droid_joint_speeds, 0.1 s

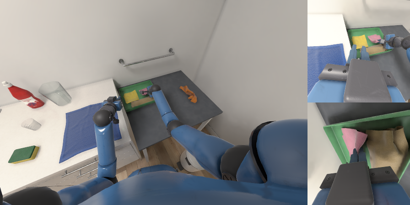R joints -10 34 63 3 -58 85, 763 -83 819, 61 16 -77, -75 -19 -63, 6. L joints -9 3 137 -1 -77 1, 561 141 1017, 88 -12 -46, -14 -99 0, 16. Torso joints 601. Base. Head -10 52. Camera 104 -13 1520, 60 -11 -79, -17 -98 0

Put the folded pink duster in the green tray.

[0.01, 0.04, -0.09, 0.03, -0.06, -0.02, 0.94, 0.00, 0.00, 0.00, 0.00, 0.00, 0.00, 0.83, 0.000, 0.000, 0.000, 0.00, 0.00, 0.00]
